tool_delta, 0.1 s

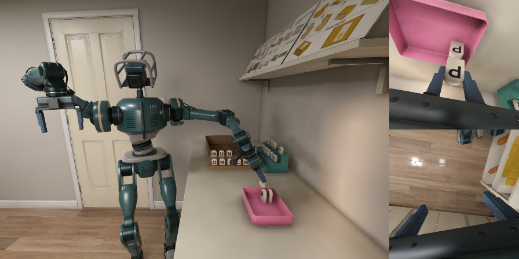R -509 128 663, 0 100 0, 95 0 32, 110. L 296 393 736, 46 89 -2, 4 0 100, 35. Base. Camera 1315, -1 21 98, 100 2 0

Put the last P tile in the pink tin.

R500500500 L516459503501500500490 B500500500
